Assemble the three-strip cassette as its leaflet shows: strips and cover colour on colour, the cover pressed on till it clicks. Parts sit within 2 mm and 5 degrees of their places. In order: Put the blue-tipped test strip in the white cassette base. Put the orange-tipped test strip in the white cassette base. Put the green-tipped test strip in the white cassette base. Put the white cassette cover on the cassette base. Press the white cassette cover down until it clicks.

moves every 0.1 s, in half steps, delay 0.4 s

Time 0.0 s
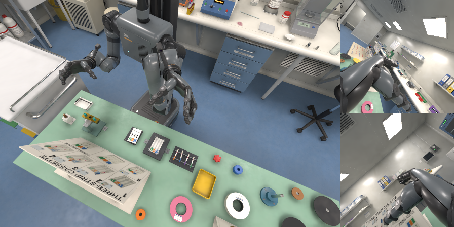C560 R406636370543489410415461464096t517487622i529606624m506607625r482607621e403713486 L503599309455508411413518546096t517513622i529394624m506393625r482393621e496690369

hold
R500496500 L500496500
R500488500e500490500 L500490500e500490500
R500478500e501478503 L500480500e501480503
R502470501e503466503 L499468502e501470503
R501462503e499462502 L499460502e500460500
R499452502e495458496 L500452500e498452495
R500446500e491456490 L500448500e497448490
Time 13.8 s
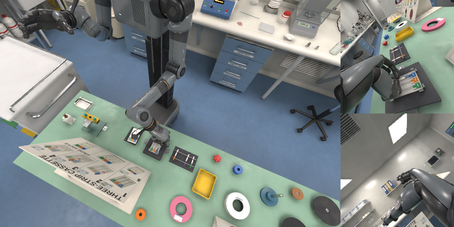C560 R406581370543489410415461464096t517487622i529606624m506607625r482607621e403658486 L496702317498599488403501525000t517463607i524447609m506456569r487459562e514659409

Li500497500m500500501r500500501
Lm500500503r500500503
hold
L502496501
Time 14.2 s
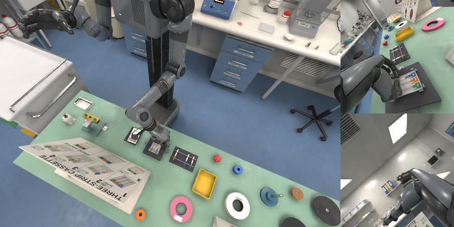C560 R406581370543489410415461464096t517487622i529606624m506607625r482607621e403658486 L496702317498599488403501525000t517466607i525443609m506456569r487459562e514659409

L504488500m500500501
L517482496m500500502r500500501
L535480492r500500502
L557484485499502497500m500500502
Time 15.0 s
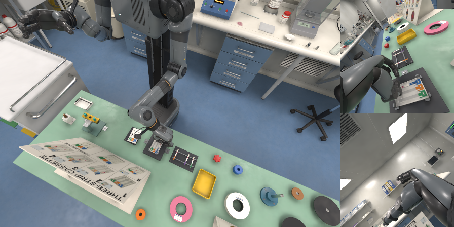C560 R406581370543489410415461464096t517487622i529606624m506607625r482607621e403658486 L503698315499599488403502525001t517466607i525441609m506456574r487459566e518659409

L533512493
L514510497499500497500
L504504500
hold
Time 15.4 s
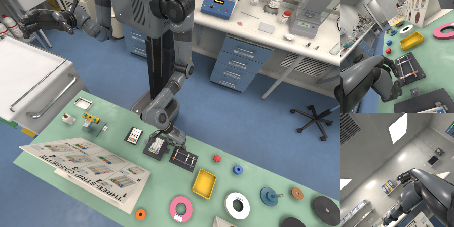C560 R406581370543489410415461464096t517487622i529606624m506607625r482607621e403658486 L518699312501599488404504527001t517466607i525441609m506456575r487459566e526658409

hold
L497500497
L493502491
L491506484
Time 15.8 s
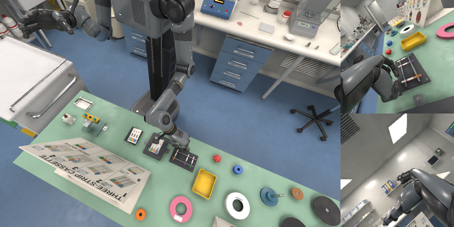C560 R406581370543489410415461464096t517487622i529606624m506607625r482607621e403658486 L520700311502599487404505527001t517466607i525441609m506456575r487459566e527658409

L491510484
L493514489
L497514492
L499510497
L498504499
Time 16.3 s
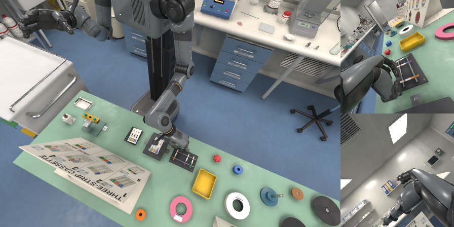C560 R406581370543489410415461464096t517487622i529606624m506607625r482607621e403658486 L519701309502599488404505527001t517466607i525441609m506456575r487459566e525658407

L500502500
L500502500
hold
hold
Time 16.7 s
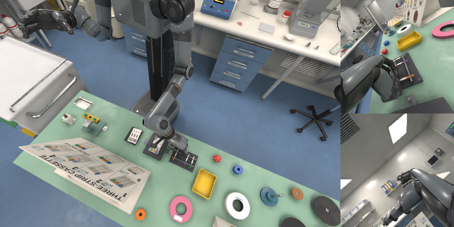C560 R406581370543489410415461464096t517487622i529606624m506607625r482607621e403658486 L518704308502599487404505527001t517466607i525441609m506456575r487459566e524657406

Lt500496501i500505500
hold
L500502500498500499500t500496500i500505500
Lt500496500i500505500
hold
Lt500500499i500502499
Li500502497m500500498r500500498
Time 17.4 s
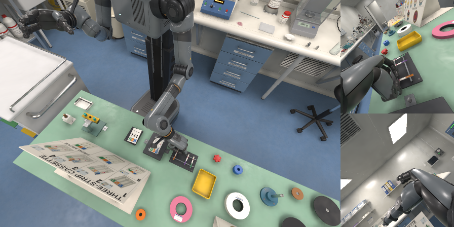C560 R406581371543489410415461464096t517487622i529606624m506607625r482607621e403658486 L518704308502599487404505527000t517463608i525446609m506456575r487459566e524657406

Lm500500497r500500497
Lt501498499i500503498
L500498500m500500497r500500497
L499494502
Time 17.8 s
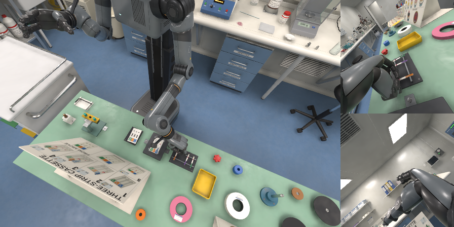C560 R406581371543489410415461464096t517487622i529606624m506607625r482607621e403658486 L518704307502599487404506527000t517462607i524447609m506456574r487459566e524657406

L492486505
L481478512501500503500
L464474521
L448478530501498503500
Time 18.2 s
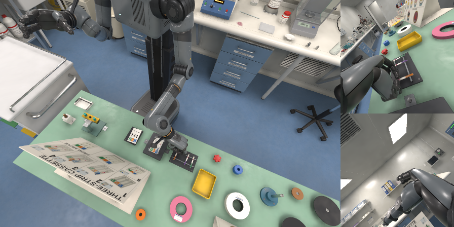C560 R406581370543489410415461464096t517487622i529606624m506607625r482607621e403658486 L518703308502599487404506527000t517463607i524447609m506456570r487459562e524658406

L437484536501498503500e486502508
L431490540501498503500e497500503
L436496538503498503500e492502505
L447504531503498503500e482504508
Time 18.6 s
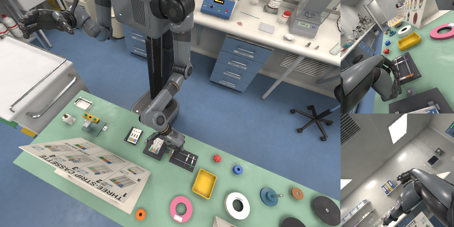C560 R406581370543489410415461464096t517487622i529606624m506607625r482607621e403658486 L511699312500599487404504526000t517463607i524447609m506456570r487459562e521658408

L462508522501498503500
L477510515501498503500
L489508507
hold
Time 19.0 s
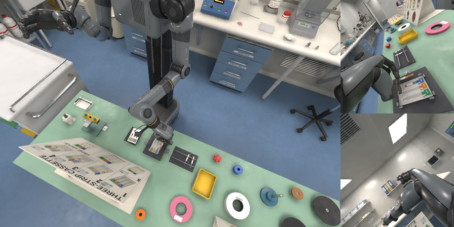C560 R406581370543489410415461464096t517487622i529606624m506607625r482607621e403658486 L497698320498599488403501525000t517463607i524447609m506456570r487459562e519659410

hold
L500500500
hold
L498500499
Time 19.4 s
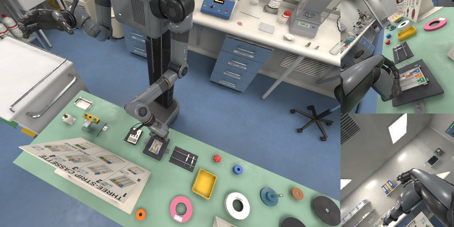C560 R406581370543489410415461464096t517487622i529606624m506607625r482607621e403658486 L494699322497599488403500524000t517463607i524447609m506456570r487459562e517659411

L497500497
L495502492500502500500
L494506487
L495510490500502500500
L497510492498502499500
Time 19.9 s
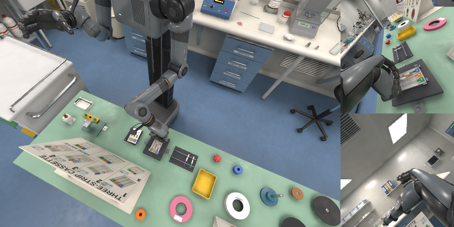C560 R406581370543489410415461464096t517487622i529606624m506607625r482607621e403658486 L494699321497599489403500524000t517463607i524447609m506456570r487459562e517659410

L499510497498502499500
hold
L502502501500502500500
L500502500
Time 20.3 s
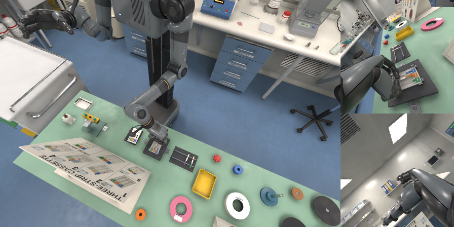C560 R406581370543489410415461464096t517487622i529606624m506607625r482607621e403658486 L493701319497599488403500526000t517463607i524447609m506456570r487459562e516659409

hold
hold
Lt500499500i500501499m500500499
L500500500t500501500i500501500m500500501
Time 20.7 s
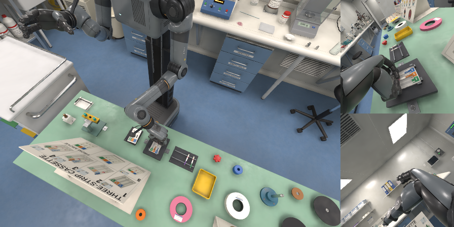C560 R406581370543489410415461464096t517487622i529606624m506607625r482607621e403658486 L493702319497599488404501527000t517463607i524447609m506456570r487459562e517659409

Li500499500m500500501
Lt500502500i500498500m500500501
Lt500503500i500497500
Lt500504500i500496500m500500499
Lt500504500
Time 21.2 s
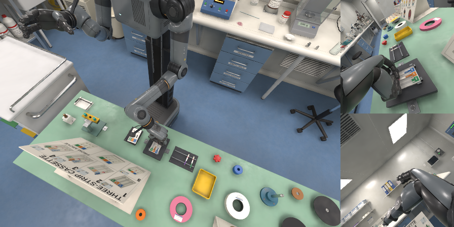C560 R406581370543489410415461464096t517487622i529606624m506607625r482607621e403658486 L493702319497599488404501527000t517463607i524447609m506456570r487459562e517659409

hold
Lt500501500
Lt500498500i500499500m500500501r500500501
L503496499
